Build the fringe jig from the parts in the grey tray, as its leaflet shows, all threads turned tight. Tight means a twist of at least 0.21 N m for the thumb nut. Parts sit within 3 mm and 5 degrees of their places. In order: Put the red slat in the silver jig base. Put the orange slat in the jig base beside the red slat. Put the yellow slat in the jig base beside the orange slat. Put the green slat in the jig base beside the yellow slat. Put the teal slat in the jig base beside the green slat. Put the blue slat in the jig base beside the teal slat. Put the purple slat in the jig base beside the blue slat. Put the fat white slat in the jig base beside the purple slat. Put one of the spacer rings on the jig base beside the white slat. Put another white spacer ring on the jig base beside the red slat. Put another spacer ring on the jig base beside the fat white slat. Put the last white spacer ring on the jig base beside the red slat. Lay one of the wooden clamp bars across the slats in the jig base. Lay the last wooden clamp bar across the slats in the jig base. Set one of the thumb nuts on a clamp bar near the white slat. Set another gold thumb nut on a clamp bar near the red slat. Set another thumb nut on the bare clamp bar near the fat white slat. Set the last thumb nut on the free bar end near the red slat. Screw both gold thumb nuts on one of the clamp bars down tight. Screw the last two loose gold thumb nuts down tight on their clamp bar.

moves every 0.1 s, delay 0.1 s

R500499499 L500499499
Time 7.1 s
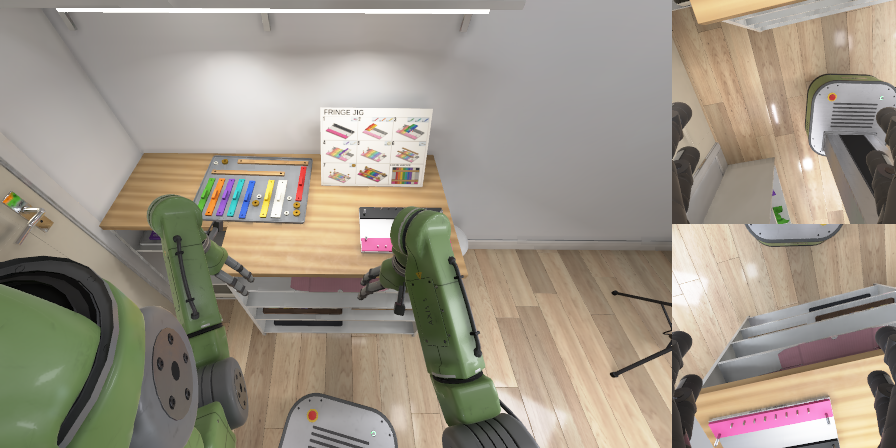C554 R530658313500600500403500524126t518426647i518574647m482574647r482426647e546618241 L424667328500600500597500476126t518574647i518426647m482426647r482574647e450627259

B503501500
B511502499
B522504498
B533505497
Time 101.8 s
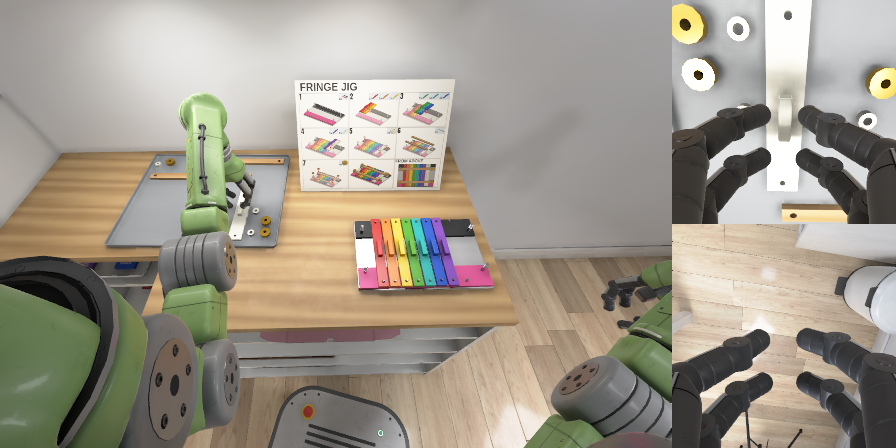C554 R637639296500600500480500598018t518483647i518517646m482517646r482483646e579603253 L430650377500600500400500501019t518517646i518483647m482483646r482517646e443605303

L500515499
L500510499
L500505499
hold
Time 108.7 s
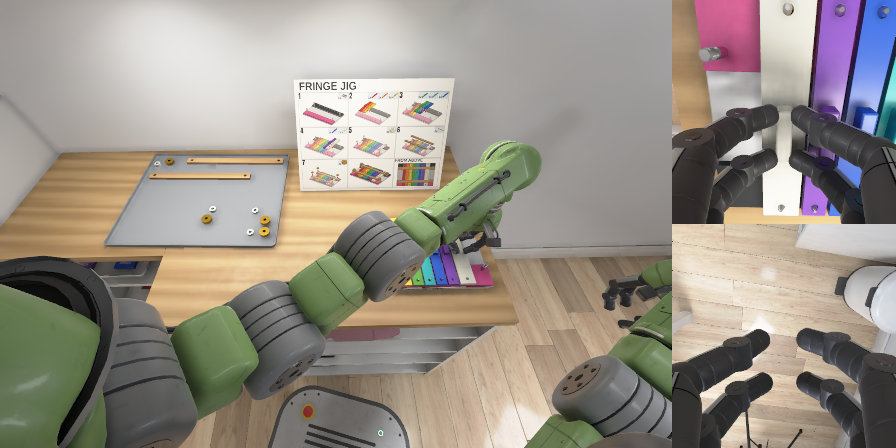C554 R637638296500600500480500598018t518483647i518517646m482517646r482483646e578601253 L572651344499600499400499497009t519513646i518488647m482487646r482512646e511587298

L499496499t500502500i500499500m500499500r500502500
L498493499t500502500i500498500m500498500r500502500
L498490499t500502500i500497500m500498500r500502500
L498484499t500502500i500496500r500503500
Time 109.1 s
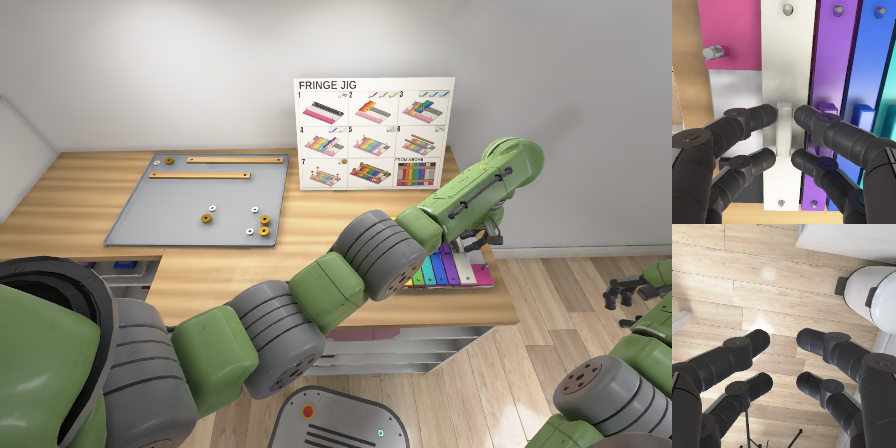C554 R637638296500600500480500598018t518483647i518517646m482517646r482483646e578601253 L572648344500600499400500497013t519515646i518486647m482486646r482514646e510587298

L499479499t500502500m500498500
L499480499m500498500r500502500
L499486499m500498500
L498494499t500501500r500501500
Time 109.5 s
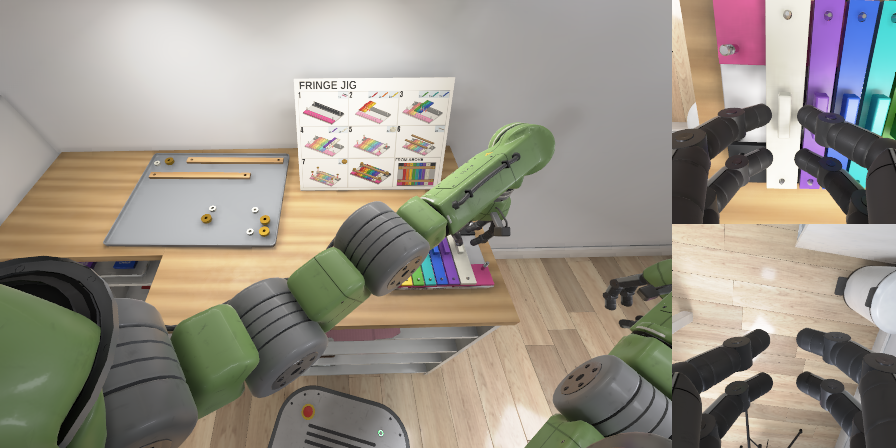C554 R637638296500600500480500598018t518483647i518517646m482517646r482483646e578601253 L573641344500600499400500497018t519517646i518483647m482483646r482517646e511582298

L498497499
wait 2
Li500499500m500499500r500501500
Lt500508503i500492503m500491503r500508503
Lt500526506i500473505m500473505r500526505
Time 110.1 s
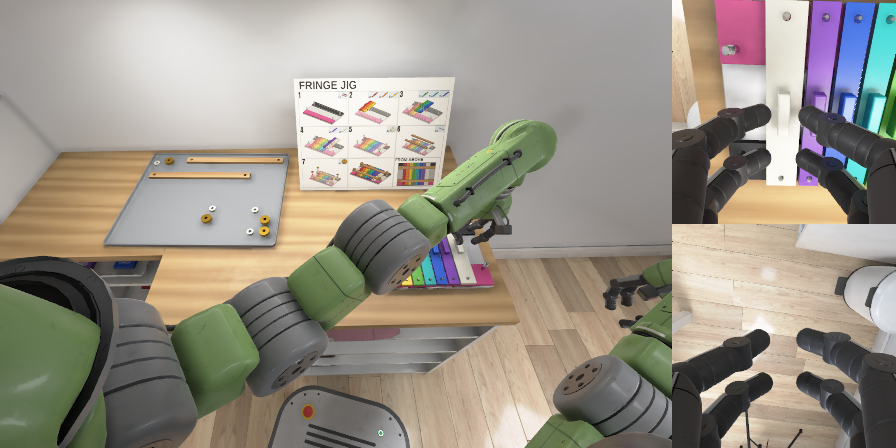C554 R637638296500600500480500598018t518483647i518517646m482517646r482483646e578601253 L572641344500600499400500497027t519522648i518479648m482478648r482521648e511582298

Lt500540504i500455503m500456503r500544503
Lt500545498i500453497m500453498r500548498
Lt500531495i500466494m500466495r500534495
Lt500519495i500483495
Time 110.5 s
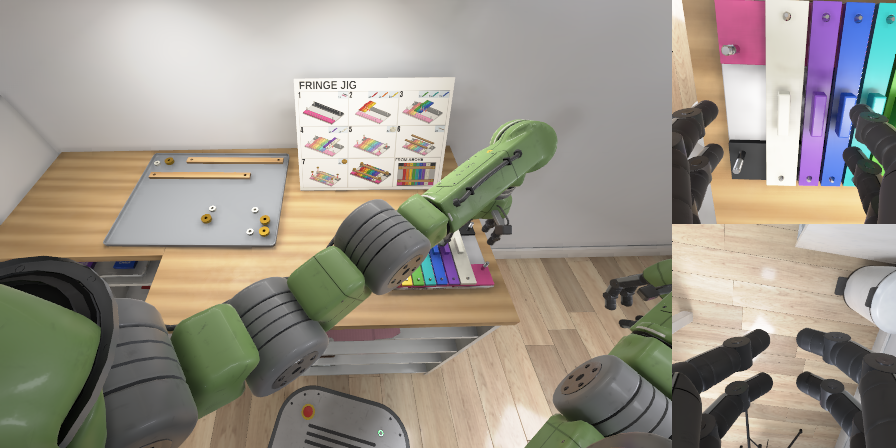C554 R637638296500600500480500598018t518483647i518517646m482517646r482483646e578601253 L572641344500600499400500497124t519570648i518430648m482430648r482570648e511582298

hold
Lm500498499
Lt500501500
L497499499t500495500i500502500m500503500r500498500
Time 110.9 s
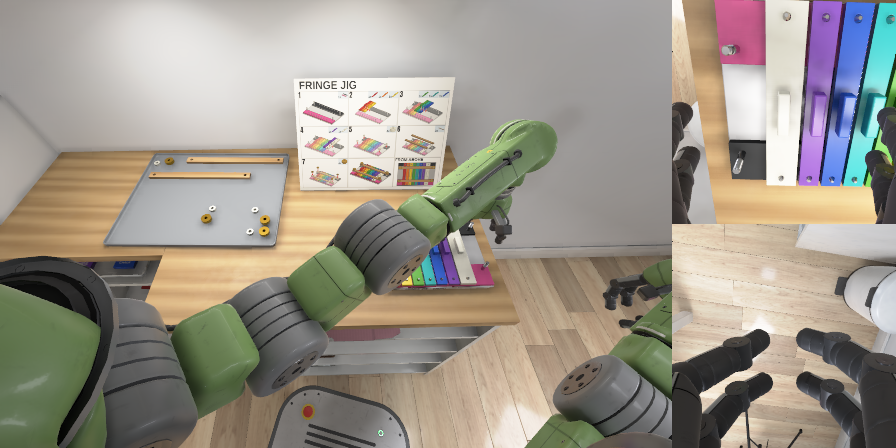C554 R637638296500600500480500598018t518483647i518517646m482517646r482483646e578601253 L572641344500600499400500497126t519575647i518427647m482426647r482574647e511582298

L490499500501501500500t500489500i500508500m500508500r500492500
L479499501502503500500t500488500i500512500m500512500r500489500
L460499504504507500500t500490499i500511499m500511499r500490499
L443499506505510500500t500493499i500510499m500511499r500490499
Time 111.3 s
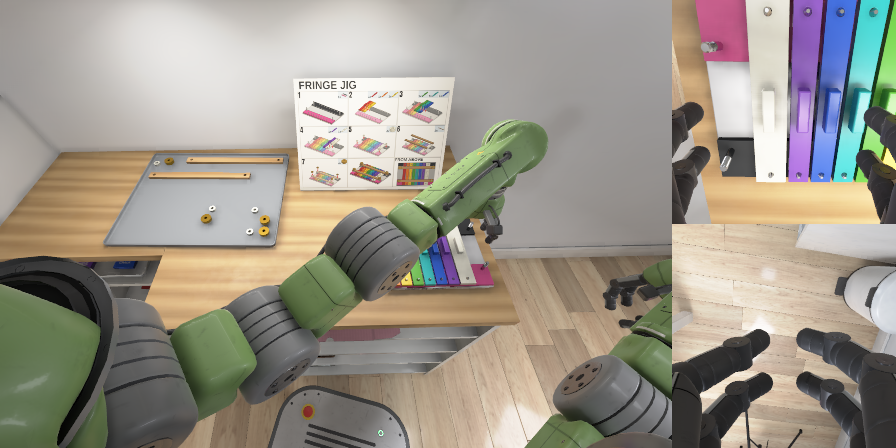C554 R637638296500600500480500598018t518483647i518517646m482517646r482483646e578601253 L561640345500600503400500504105t519561647i518439647m482439647r482561647e504587296

L433499508506512500500t500494500i500511500m500511500r500490500
L430499508506512500500t500495500i500512500m500512500r500488500
L429500508506512500500t500494500i500513500m500513499r500488500
L429500508506512500500t500493500i500512495m500512495r500489497
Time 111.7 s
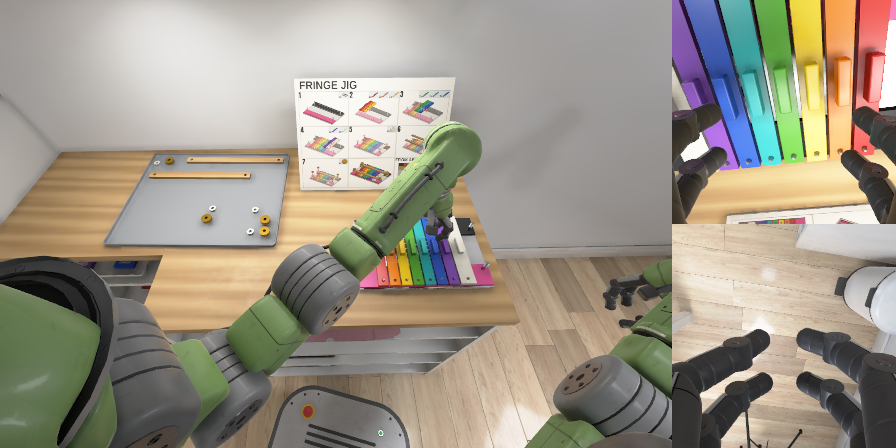C554 R637638296500600500480500598018t518483647i518517646m482517646r482483646e579601253 L537640349503599511402500519087t519555647i518451647m482452646r482550647e484599288

L429499509507513499500t500492500i500512490m500512489r500488492
L429499509507513499500t500492500i500513485m500513485r500487486
L429500508506512499500t500491497i500511489m500511489r500488487
L429500508506512499500t500491492i500511493m500511494r500489491
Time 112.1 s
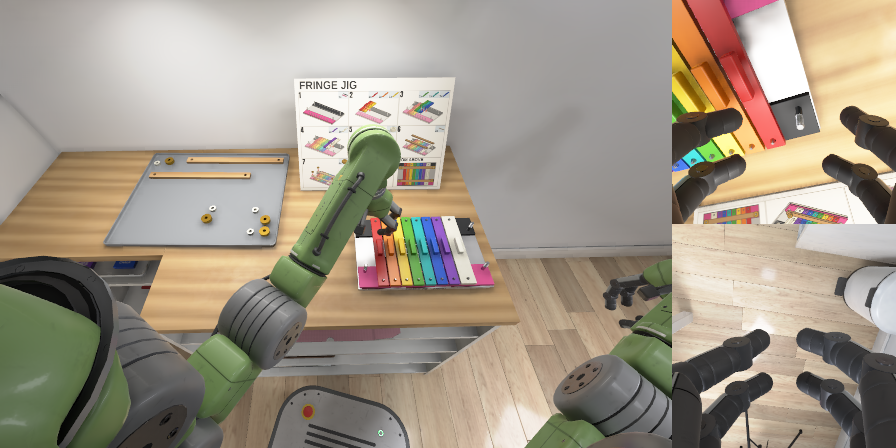C554 R637638296500600500480500598018t518483647i518517646m482517646r482483646e579601253 L508640353508598520407500536060t519545646i518468633m482469632r482533634e467608279

L429500509506512498500t500491489i500510497m500510498r500490496
L429500509506512498500t500488487i500506499m500506499r500491499
L429500509505512497500t500489491i500505500m500505500r500495500
L429501509505512497500t500491495i500504500m500504500r500495500
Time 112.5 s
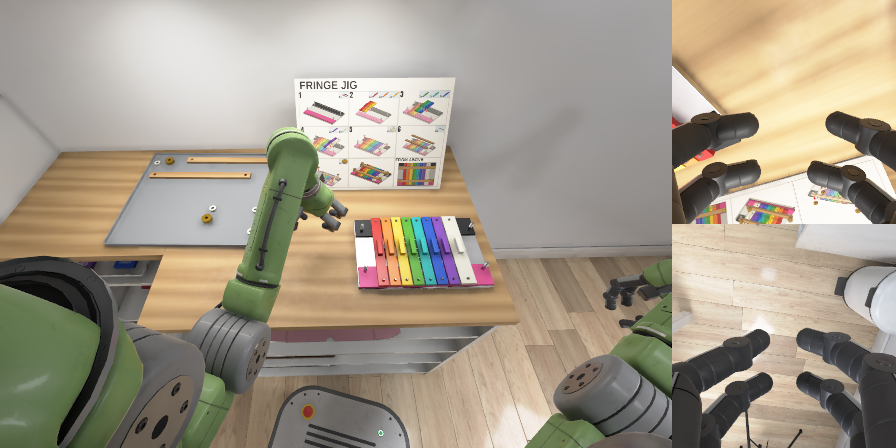C554 R637638296500600500480500598018t518483647i518517646m482517646r482483646e579601253 L480640357516595526415501552038t519530632i518477630m482477630r482523631e455613273

L430506509506512497500t500494499m500503500r500497500
L432513508506512497500t500495500
L439518507505511497500t500494500
L450520506504509497500t500496499i500503499m500503499r500497499
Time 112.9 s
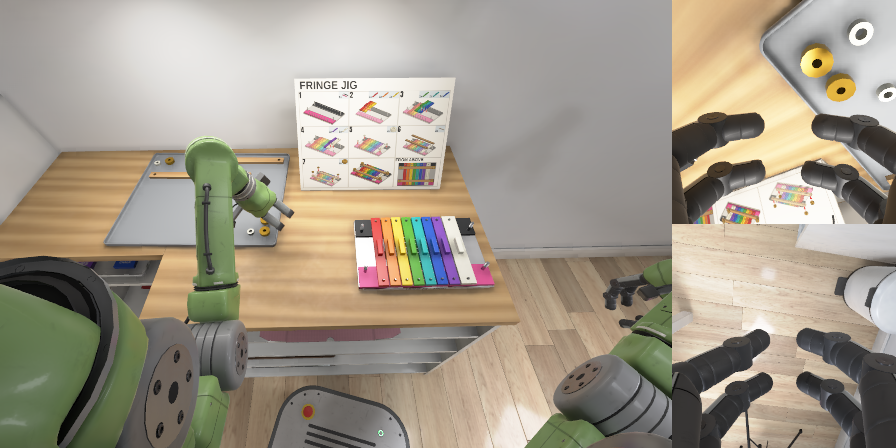C554 R637638296500600500480500598018t518483647i518517646m482517646r482483646e579601254 L453644360526592529425501566027t519523631i518480630m482480630r482520631e448617273

L466518504503507498500t500498500i500500501m500501500r500499500
L479512502502504500500t500499499i500503499m500503499r500498499
L491506500t500499500i500499500m500499500r500501500
Li500499500e496522510
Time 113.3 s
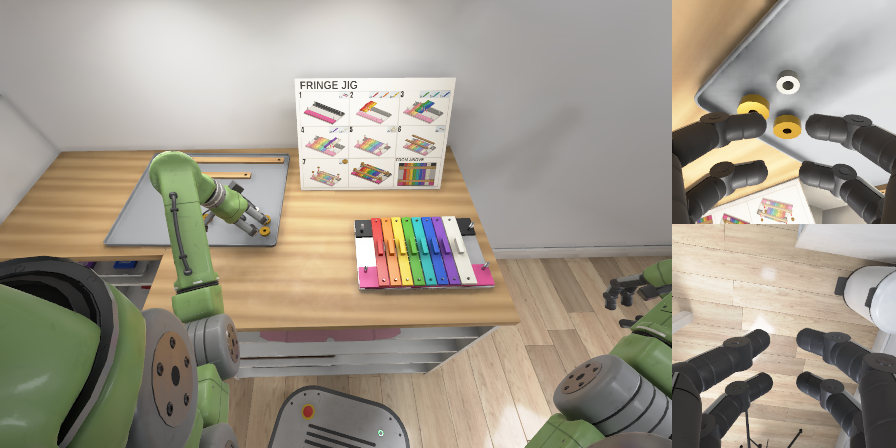C554 R637638296500600500480500598018t518483647i518517646m482517646r482483646e579601253 L443650361530591530430500571023t519520630i518482630m482482630r482518630e445620274

L500500499500500500500m500498501
L500499500
hold
L500500500e501497498
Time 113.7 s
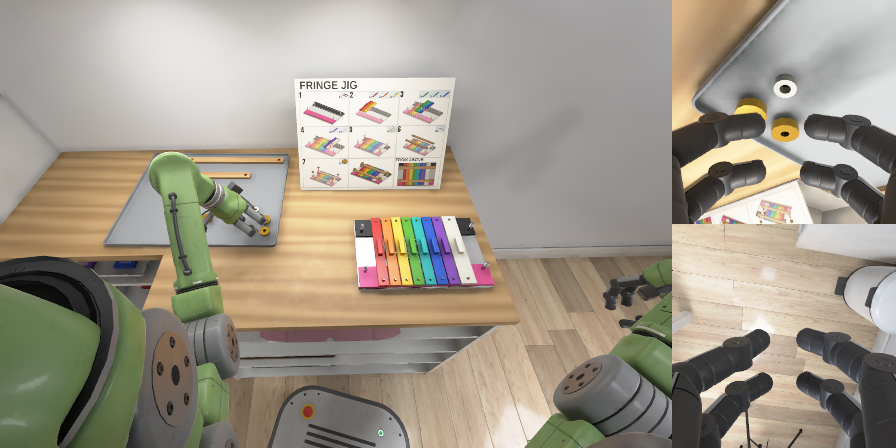C554 R637638296500600500480500598018t518483647i518517646m482517646r482483646e579601253 L443650362530591529430500571024t519520630i518480630m482480631r482519630e445620274

L499504499500497500500
L499509500500494500500
L499517500500491500500
L499521501501491500500
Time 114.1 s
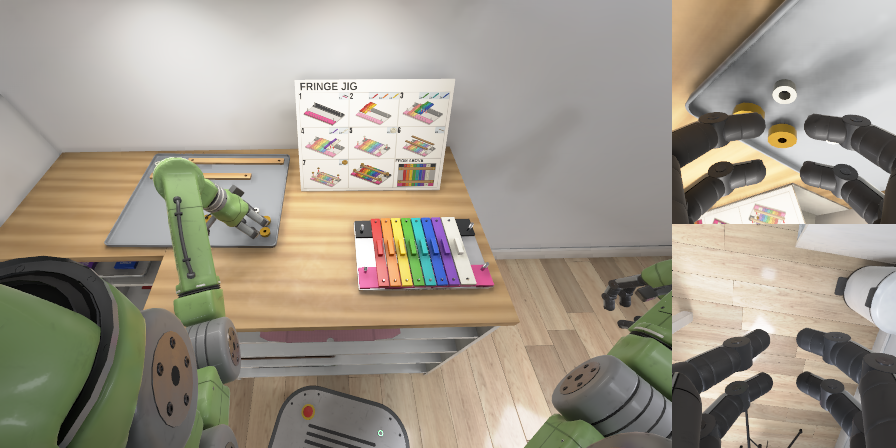C554 R637639296500600500480500598018t518483647i518517646m482517646r482483646e579602253 L443656362527591532424500564024t519520630i518480630m482480631r482519630e446622272

L499518500501494500500
L500512499
L500505499500499500500
hold
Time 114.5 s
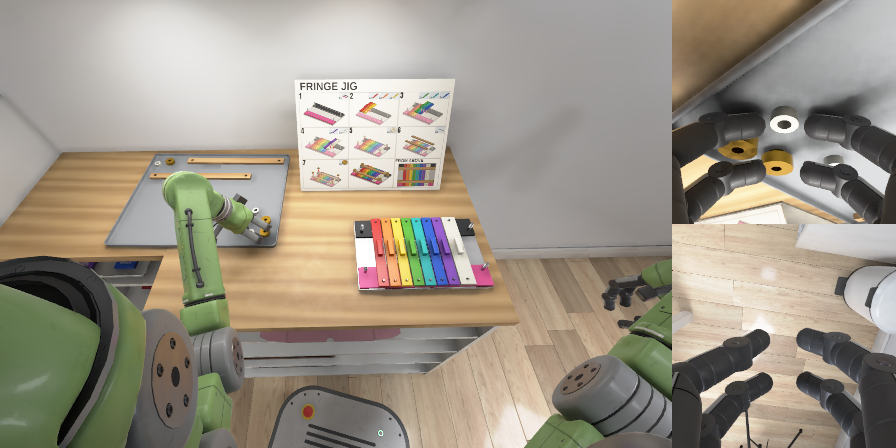C554 R637639297500600500480500598018t518483647i518517646m482517646r482483646e579602254 L443660363526591533421500561024t519520630i518480630m482480631r482519630e447624270

hold
Lt500497501i500502501m500503500r500498501
Lt500495501i500504501m500505500r500496501
Lm500505500
Lt500496500i500505500m500505500r500495500
Lt500497500i500505500m500505500r500494500
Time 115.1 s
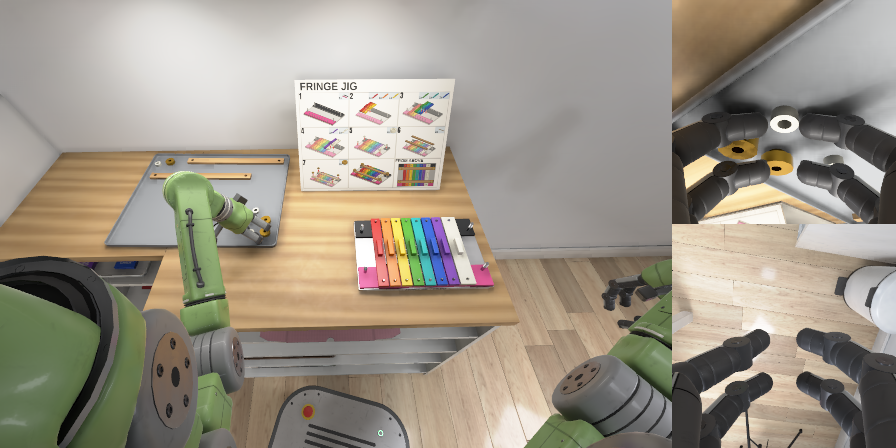C554 R637639297500600500480500598018t518483647i518517646m482517646r482483646e579602254 L443660363526591533421500561016t519515631i518483631m482485631r482516631e446624270

Lt500497500i500505500m500505500
Lt500501499i500502499m500502499r500498499
Lt500500498i500504497m500502497r500498497
L499500499i500504498m500501498
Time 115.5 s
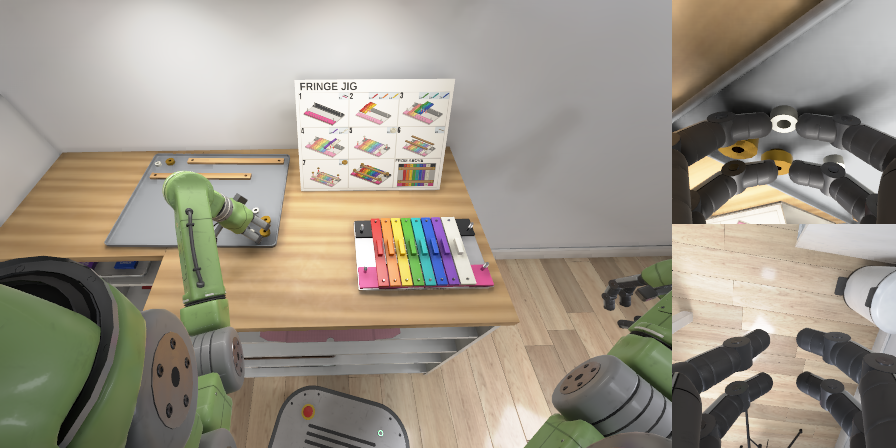C554 R637639297500600500480500598018t518483647i518517646m482517646r482483646e579602254 L443660363526591533421500561014t519515631i518485631m482489630r482511631e447624270

L498493501t500496499i500505499m500503499r500497499
L499482503t500497500i500503500m500501500r500499500
L504465504500502500500
L513455503500504500500
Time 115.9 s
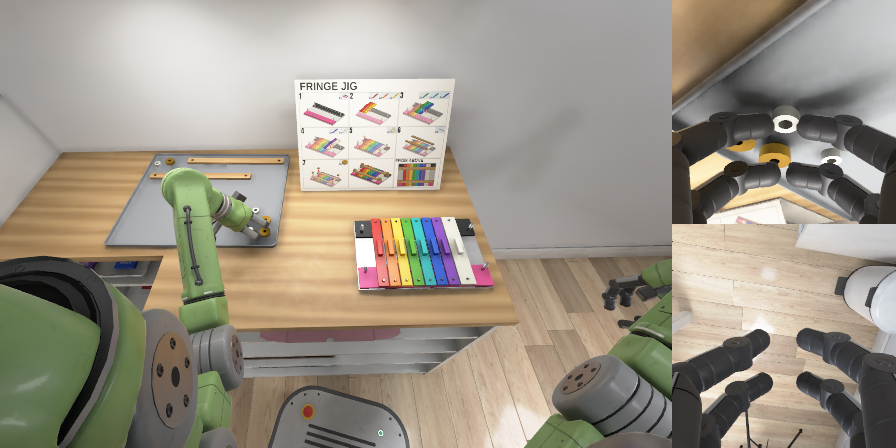C554 R637639296500600500480500598018t518483647i518517646m482517646r482483646e579602253 L443655363526591533421500562013t519515630i518486631m482491629r482509629e446621273

L533465499500505500500
L551483493500506500500
L562496489500507500500
L565498488500508499500
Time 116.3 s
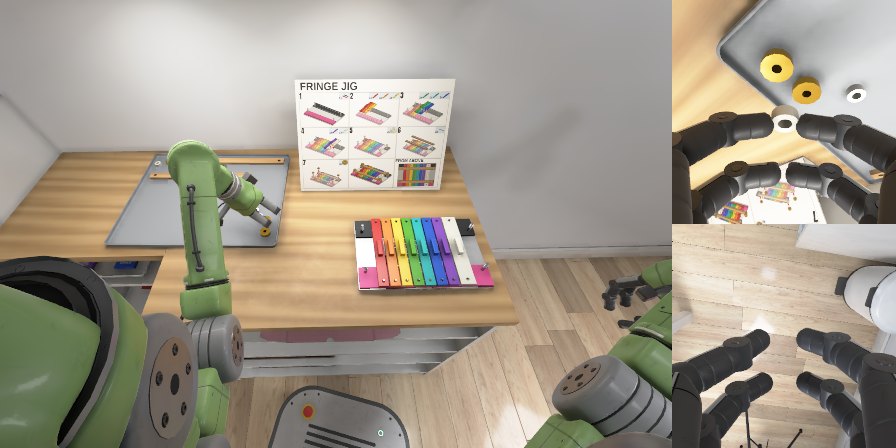C554 R637639296500600500480500598018t518483647i518517646m482517646r482483646e579602253 L462643362528591531427499568013t519515631i518486631m482491629r482509629e450618272

L566500487500508499500
L565500486500508499500i500504498m500501500r500499500
L564500485500508499500t500496499i500505498m500502500r500498500
L564500484500508499500
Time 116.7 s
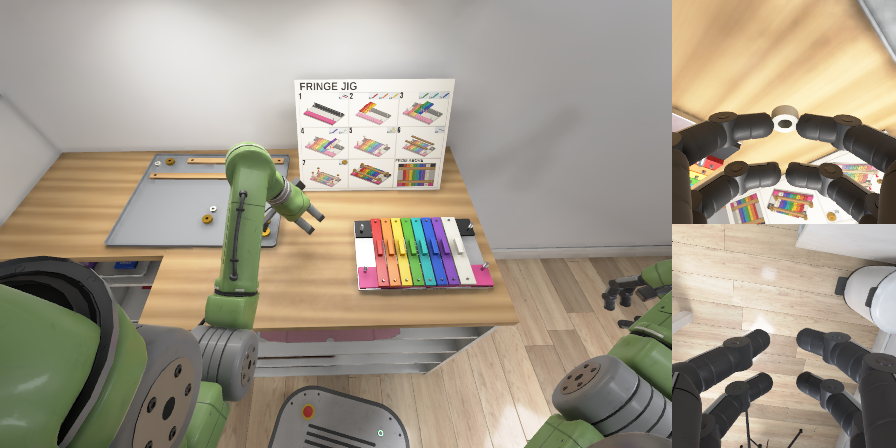C554 R637639296500600500480500598018t518483647i518517646m482517646r482483646e579602253 L489643356532591528435499576013t519515631i518486631m482491629r482509629e455618270

L564500483500508499500
L564500482500508499500i500505498
L563499482500508499500
L562499482500508499500
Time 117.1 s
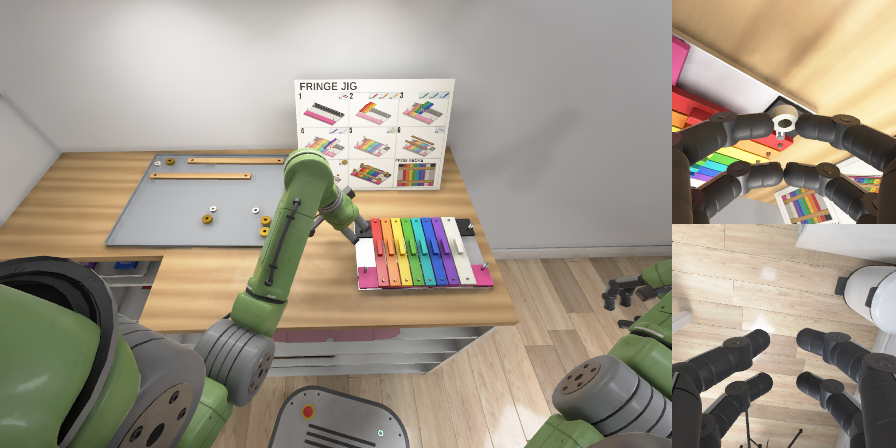C554 R637639296500600500480500598018t518483647i518517646m482517646r482483646e579602253 L516643349534591524444499583012t519514631i518486631m482492629r482508629e461617272

L560500482500507499500
L560500483500507499500
L560499484500508499500
L561499484500508499500
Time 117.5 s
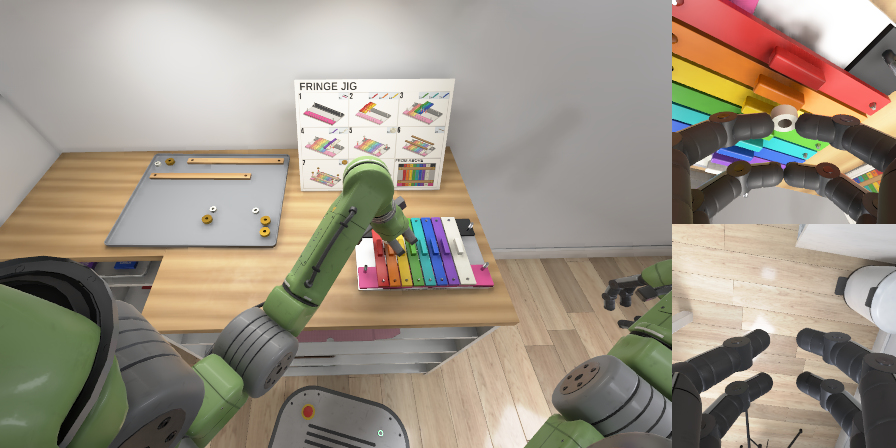C554 R637639296500600500480500598018t518483647i518517646m482517646r482483646e579602253 L538643343536591521451500587012t519514631i518486631m482492629r482508629e471616276

L561499485500508499500
L561499485500508499500
L561499486500507499500
L560499486500507499500
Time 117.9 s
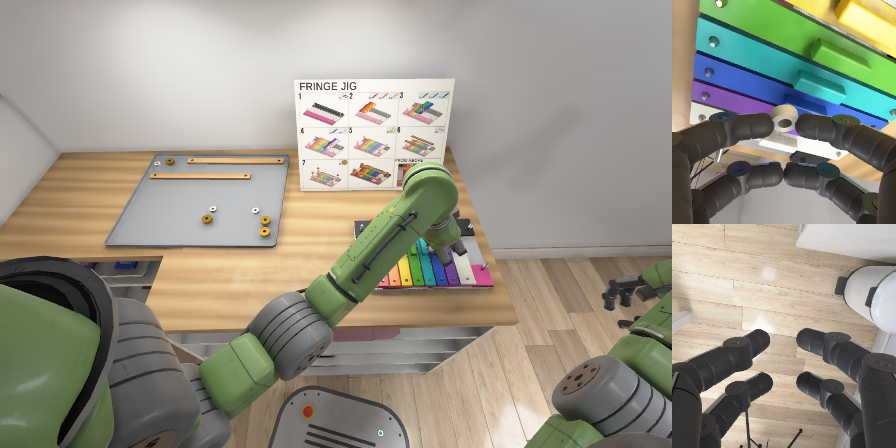C554 R637639296500600500480500598018t518483647i518517646m482517646r482483646e578602253 L567644336539591516462500593012t519514631i518486631m482492629r482508629e485611280

L555498488500507499500
L548498490501506499500
L534498493501504499500
L520499495500503499500
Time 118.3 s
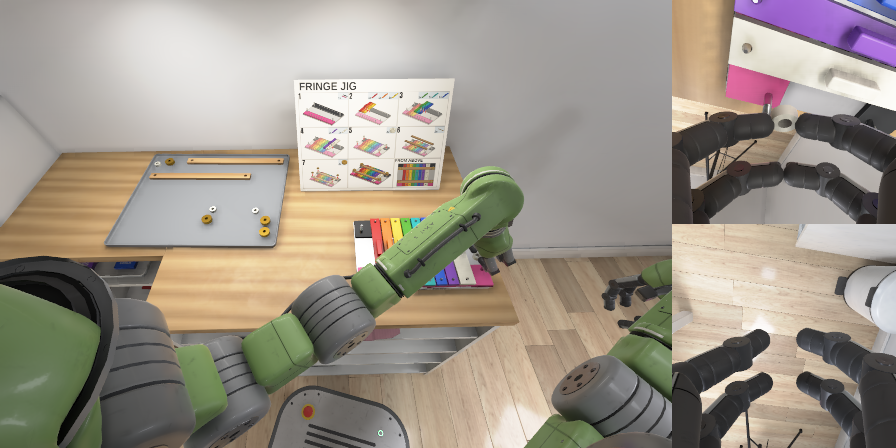C554 R637639296500600500480500598018t518483647i518517646m482517646r482483646e578602253 L586643331539591513470500595012t519514631i518486631m482492629r482508629e499605283

L508499498
Lt500497498i500504499
hold
hold
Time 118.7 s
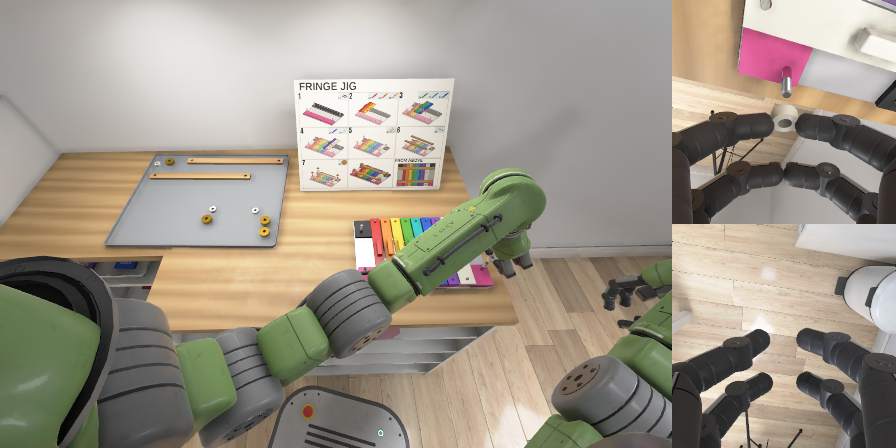C554 R637639296500600500480500598018t518483647i518517646m482517646r482483646e578602253 L590643331540591512472500596013t519514631i518486631m482492629r482508629e500604284

L498502500502500500500
L498505500504500500500
L499509499506500501500
L499513499506500501500
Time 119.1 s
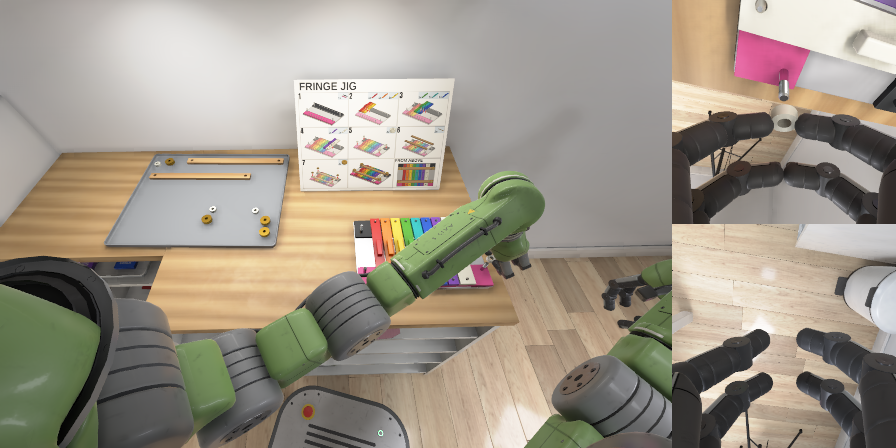C554 R637639296500600500480500598018t518483647i518517646m482517646r482483646e578602253 L590646331540590516472496596013t519514631i518485631m482492629r482508629e500606282

L499516499504500501500
L499516499
L499515499
L498513499
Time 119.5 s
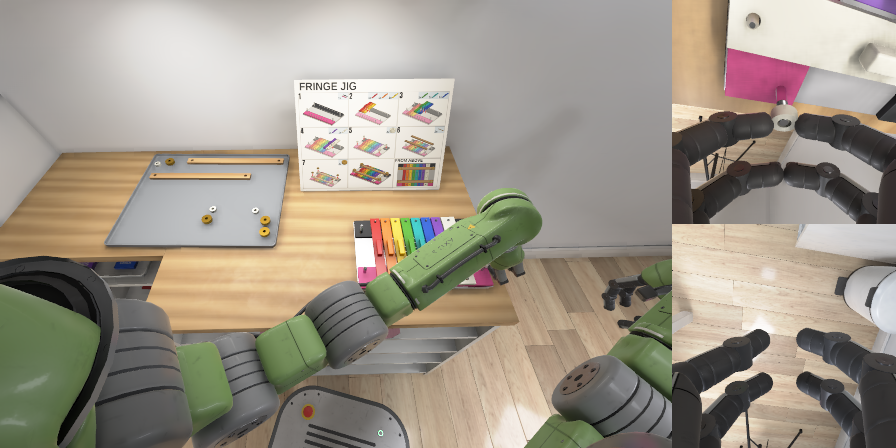C554 R637639296500600500480500598018t518483647i518517646m482517646r482483646e578602253 L590652331539590519472492596013t519514631i518485631m482492629r482508629e499609281

L498509499
L499505499
hold
L499500499
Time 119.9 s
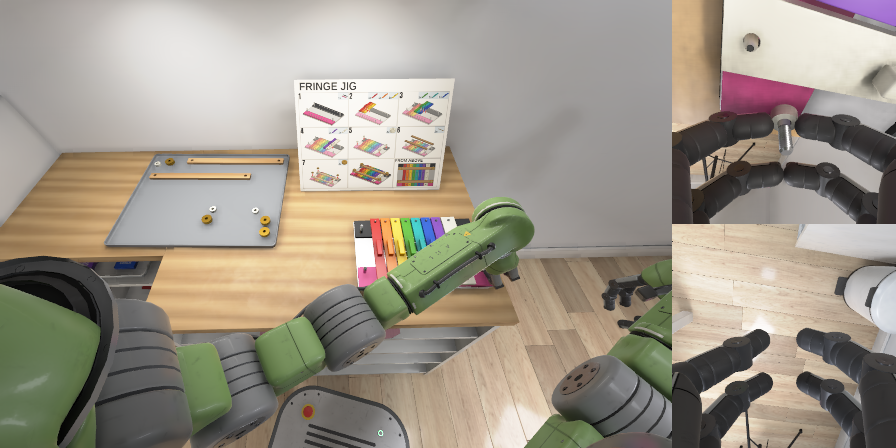C554 R637639296500600500480500598018t518483647i518517646m482517646r482483646e578602253 L590655331539590519472492596013t519514631i518485631m482492629r482508629e499610281

hold
hold
L499498500t500498499i500504498
Lt500499499i500501499
L499497500t500501500i500499500m500499500r500501500
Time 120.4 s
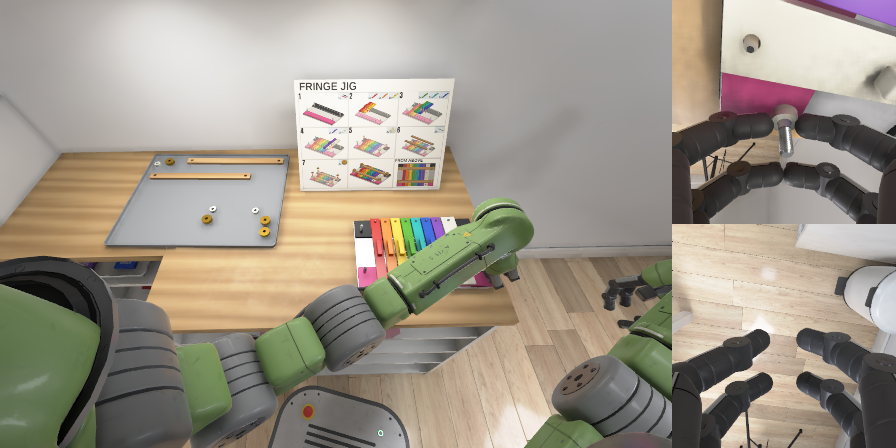C554 R637639296500600500480500598018t518483647i518517646m482517646r482483646e578602253 L590655331539590519472492596012t519513630i518485631m482492629r482508629e499610281

Lt500502500i500498500m500498500r500502500
L499496499t500503500i500498500m500497500r500503500
L499494499t500503500i500497500m500497500r500503500
L499488499t500506500i500495500m500492501r500508501
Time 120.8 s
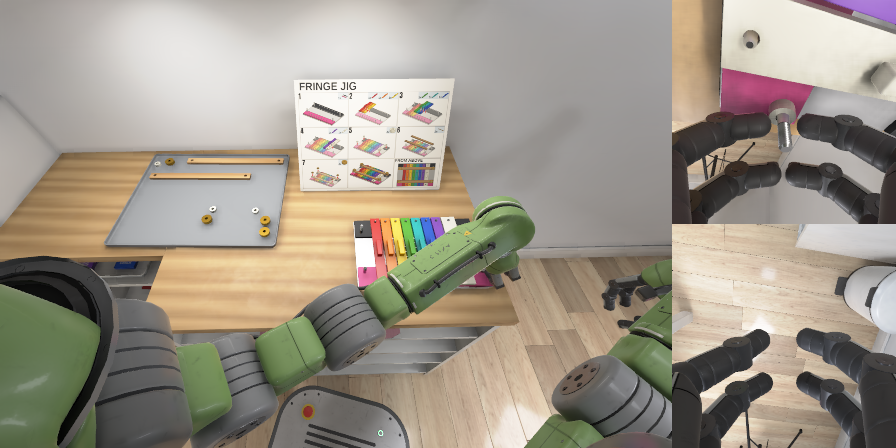C554 R637639296500600500480500598018t518483647i518517646m482517646r482483646e578602253 L590653331539590519472492596018t519517631i518483631m482490629r482511629e499610281

L499483499t500504500m500491501r500509501
L499478499i500498499m500492501r500508501
L497476500m500495501
L488477503500498500500
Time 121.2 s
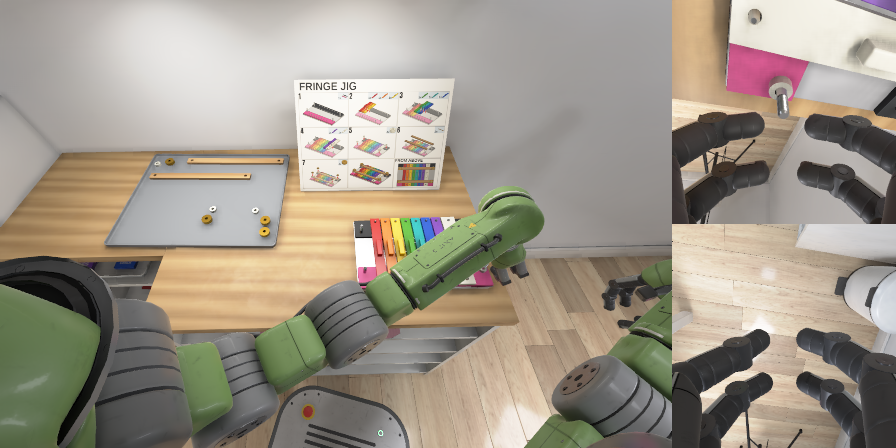C554 R637639296500600500480500598018t518483647i518517646m482517646r482483646e578602253 L589645331539590519472492596024t519520631i518480631m482481630r482519630e499607281

L476480507500495500500
L458487513499490500500e477508499
L443494518499486500500e468514497
L435499521499485500500e465516496
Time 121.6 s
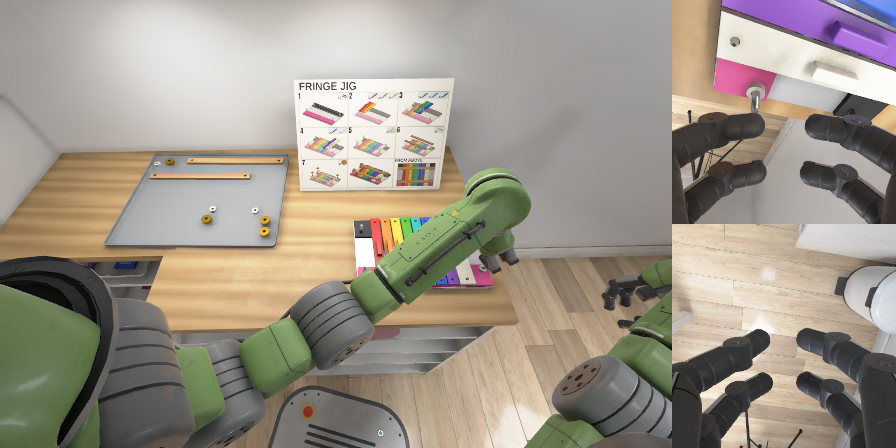C554 R637639296500600500480500598018t518483647i518517646m482517646r482483646e578602253 L571640337536590524457493590024t519520631i518480630m482480630r482519630e490609280

L434500521499485500500
L434500522499484500500
L435500522499484500500
L435500521499484500500
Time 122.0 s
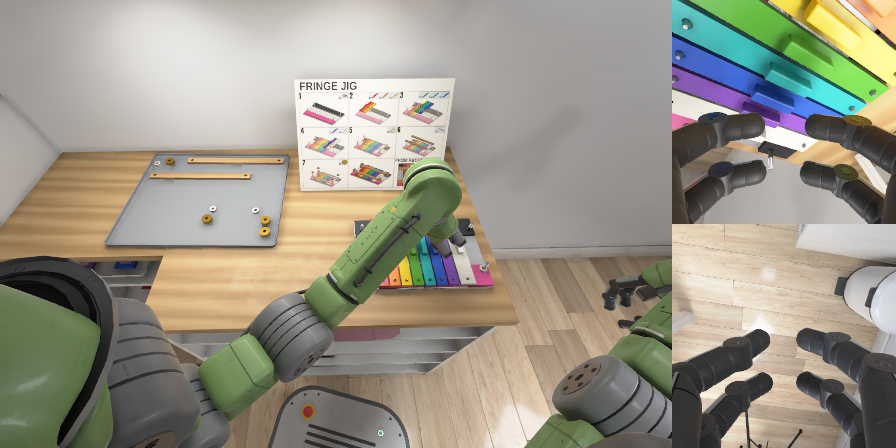C554 R637639296500600500480500598018t518483647i518517646m482517646r482483646e579602253 L548640345532590530441494580024t519520631i518480630m482480630r482520630e476614278

L435500521499484500500
L434500522499484500500
L434500522499484500500
L434500521499484500500
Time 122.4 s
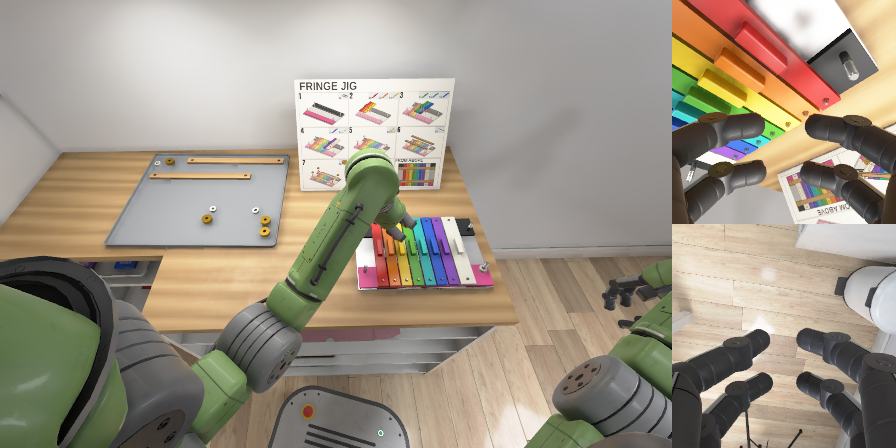C554 R637639296500600500480500598018t518483647i518517646m482517646r482483646e579602253 L521640355526590535425496566024t519520631i518480630m482480630r482520630e466616275

L434500521500484500500
L434501522500484500500
L434500522500484500500
L435500522499483500500
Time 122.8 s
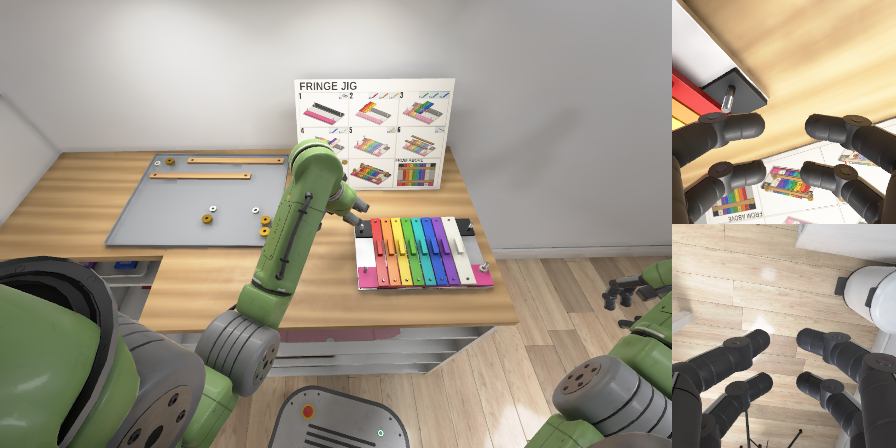C554 R637639296500600500480500598018t518483647i518517646m482517646r482483646e579602253 L491640365518590539411498545024t519520631i518480630m482480630r482520630e459616274

L435500521499484500500
L435500521500484500500
L435502521500484500500
L435506521500484500500
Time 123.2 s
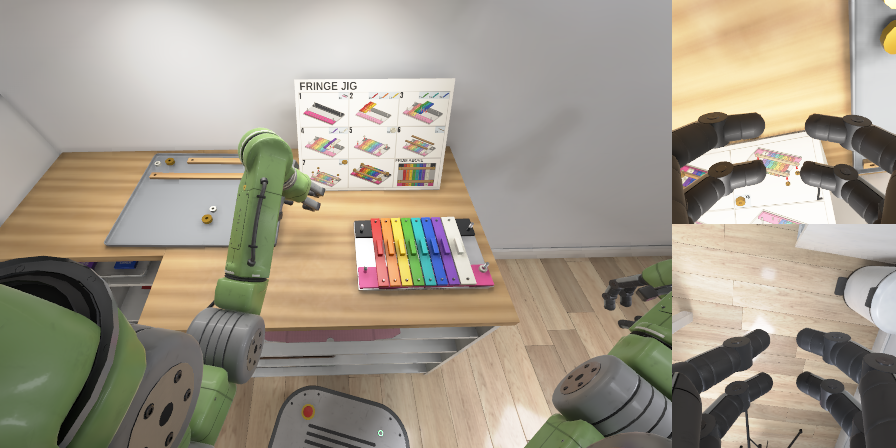C554 R637639296500600500480500598018t518483647i518517646m482517646r482483646e579602253 L468640373510591541404499526024t519520631i518480630m482480630r482520630e454616277

L437512521500484500500
L445518518501485500500
L455521515501487500500
L468518510500491500500
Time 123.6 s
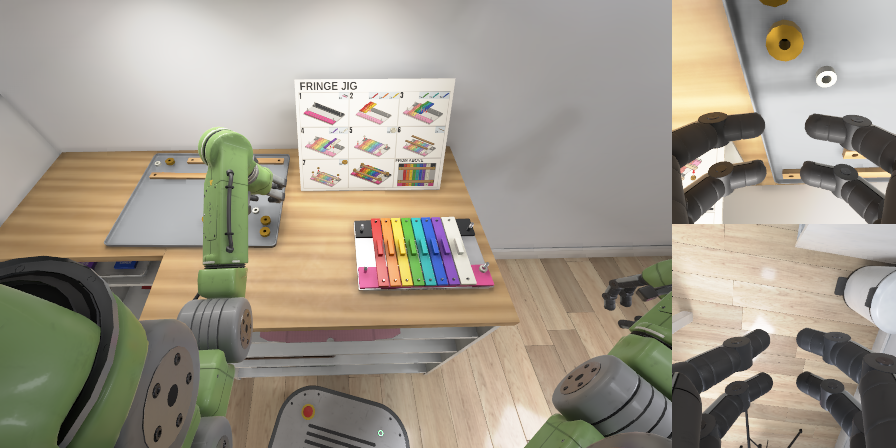C554 R637639296500600500480500598018t518483647i518517646m482517646r482483646e579602253 L443648381502591542400500504024t519520631i518480630m482480630r482520630e449617282

L480511506500494501500
L491505502501497501500
L497502500
hold
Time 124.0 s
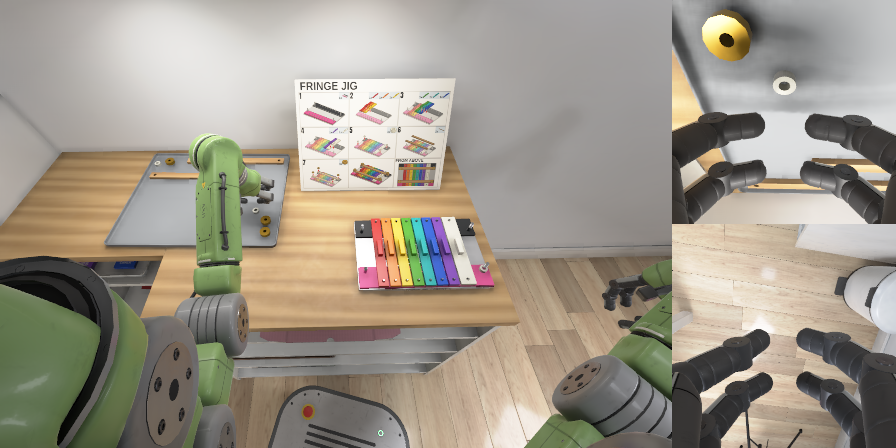C554 R637639296500600500480500598018t518483647i518517646m482517646r482483646e579602253 L439650382500591542400500501024t519520631i518480630m482480630r482520630e448618283

hold
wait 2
L501500499
hold
hold
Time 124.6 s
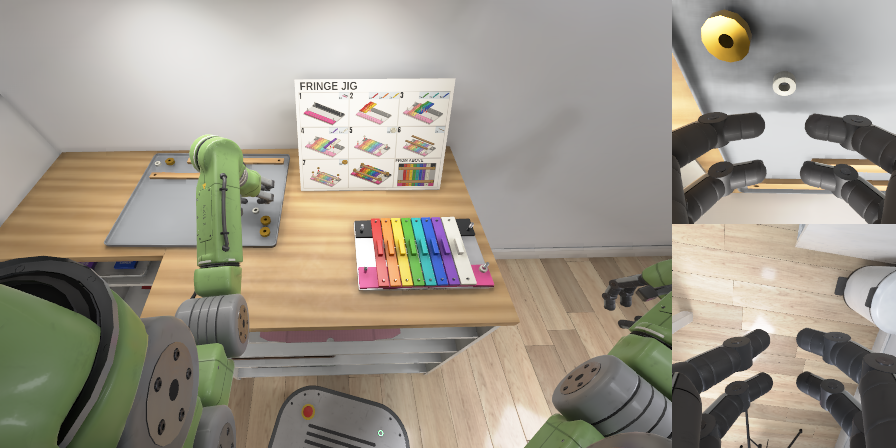C554 R637639296500600500480500598018t518483647i518517646m482517646r482483646e579602253 L440650382500590543400500501024t519520631i518480630m482480630r482520630e448618283

hold
L500504500e500496498
L500509500
L500517499
L499522498
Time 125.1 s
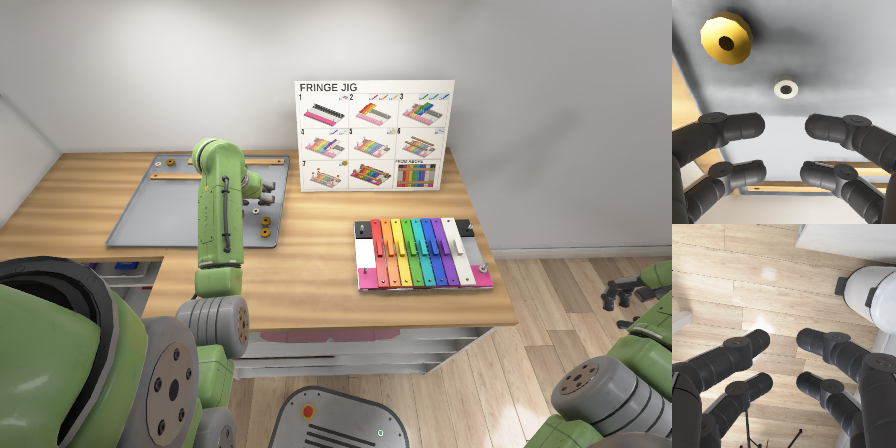C554 R637640296500600500480500598018t518483647i518517646m482517646r482483646e579603253 L440654382500591542400500501024t519520631i518480630m482480630r482520630e448619282

L499518499
L499511499
L500504499
L500501499
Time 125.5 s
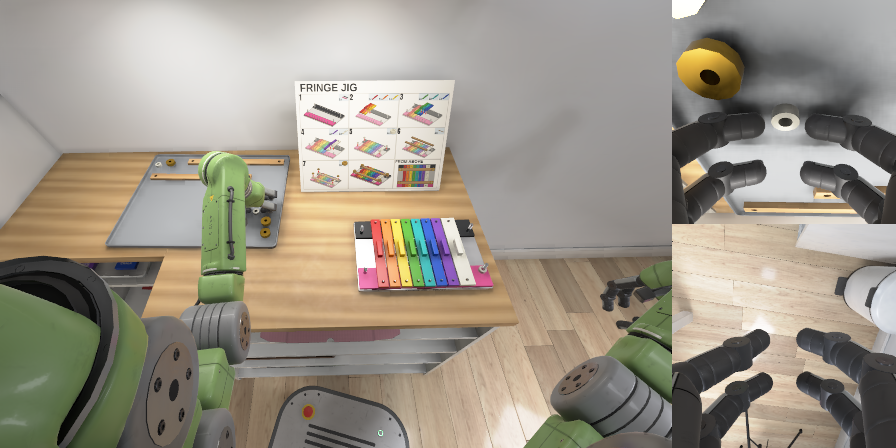C554 R637640296500600500480500598018t518483647i518517646m482517646r482483646e579603253 L440661382500590543400500501024t519520630i518480630m482480630r482520630e448621281

hold
hold
Lt500494500i500504500m500505500r500496500
hold
Li500504500r500496500
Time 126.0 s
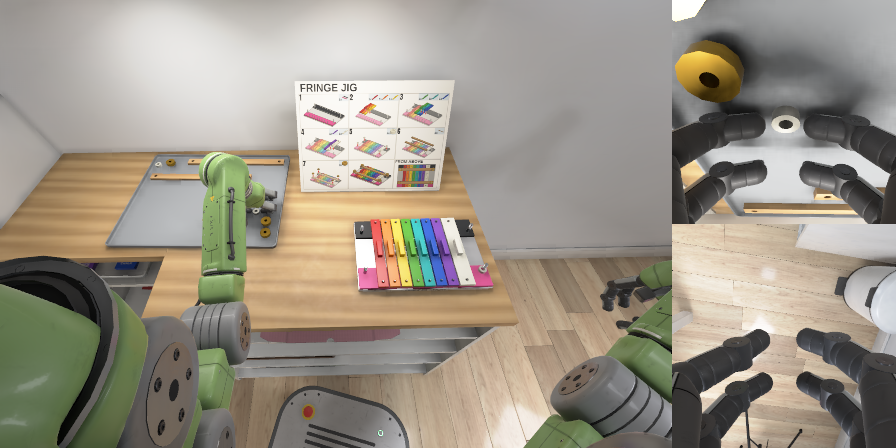C554 R637640296500600500480500598018t518483647i518517646m482517646r482483646e579603253 L440661382500590543400500501018t519516630i518482630m482483630r482517630e448621281

Lt500497500i500504500m500505500r500496500
Lt500502500i500500501m500505500r500496500
Lr500496500
Lt500501500i500501500m500501500r500499500
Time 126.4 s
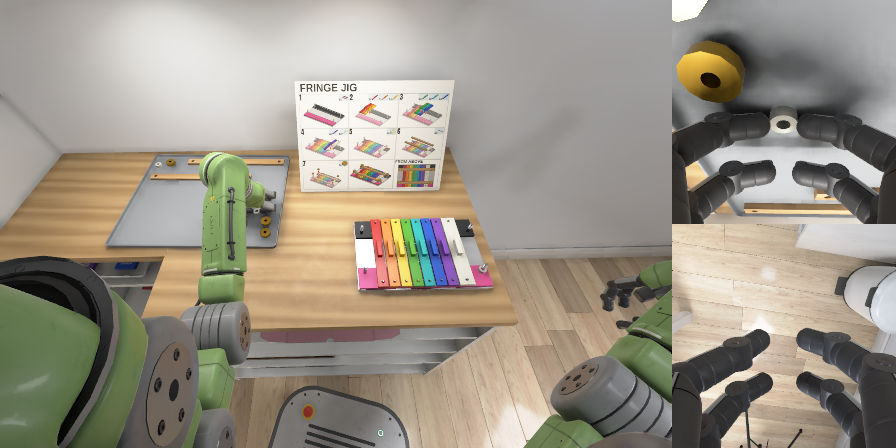C554 R637640296500600500480500598018t518483647i518517646m482517646r482483646e579603253 L440661382500590543400500501017t519516630i518483630m482489630r482513630e448621281

Lt500497499i500504498m500503498r500497498
L499496500i500505498
L499489501
L501474502500502500500i500504499r500499500
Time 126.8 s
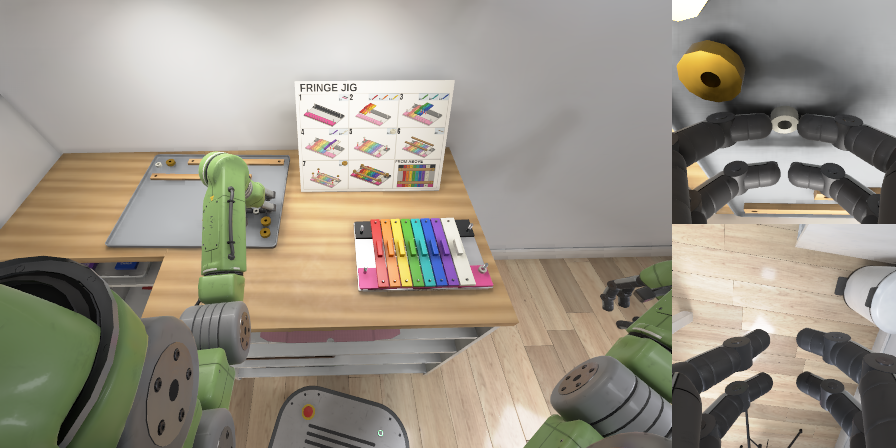C554 R637640296500600500480500598018t518483647i518517646m482517646r482483646e579603253 L440658382500591542400500501014t519515630i518485630m482491629r482510628e448620281

L505458501500506500500i500503500
L518457495500511499500
L535474483500515499500
L547491473500517500500
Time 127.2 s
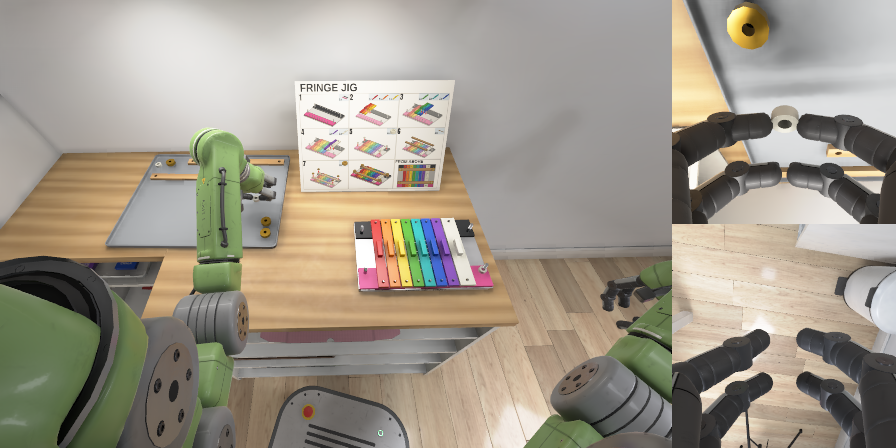C554 R637640296500600500480500598018t518483647i518517646m482517646r482483646e579603253 L450645379507590542402500517014t519515630i518485631m482491629r482510629e449615282

L552497469500519500500
L554499468499519500500
L554501468499519499500t500497499i500505498m500501500r500499500
L554501466499519499500t500496499m500502500r500498500
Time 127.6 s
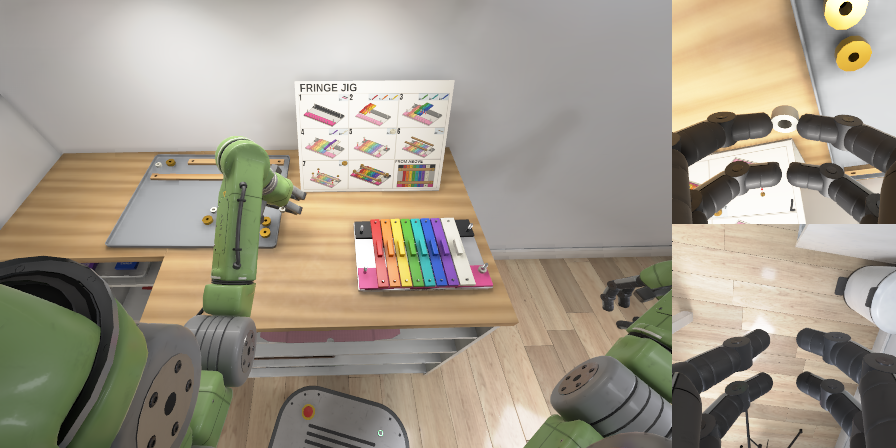C554 R637640296500600500480500598018t518483647i518517646m482517646r482483646e579603253 L470644368516591539408499540014t518515630i518485631m482491629r482510629e453617272

L554500464500519499500
L554500462500519500500
L553501460499520500500
L552501459499520499500
